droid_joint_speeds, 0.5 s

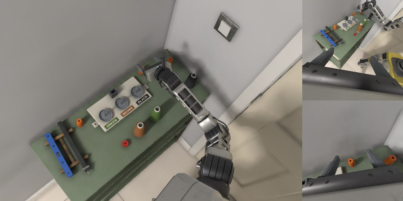R joints -12 40 39 100 -157 57 21, 395 -657 97, 63 -56 -55, -66 -75 0, 82. L joints 56 37 -30 109 -76 89 -28, 409 73 278, -5 -79 -62, -100 3 4, 110. Torso joints 436. Camera 270 7 1179, 4 -41 -91, -94 -31 10

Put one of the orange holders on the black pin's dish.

[0.12, -0.02, -0.15, -0.13, -0.11, -0.09, 0.04, 0.25, 0.00, 0.00, 0.00, 0.00, 0.00, 0.00, 0.00, 0.00, 0.000]
